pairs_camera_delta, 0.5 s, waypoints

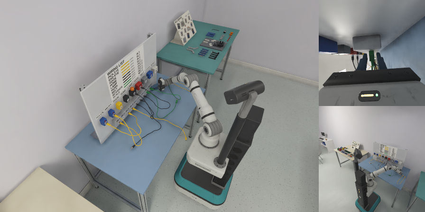R -64 -163 1776, -84 38 -38, -1 69 72, 27. Base. Camera 1254, 0 -69 -72

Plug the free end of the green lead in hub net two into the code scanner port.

position x=+65 y=-48 z=+48 rotation rx=+22.8 ry=+20.4 rz=-3.0 | base forward=+0 left=+0 turn_left=+0.0
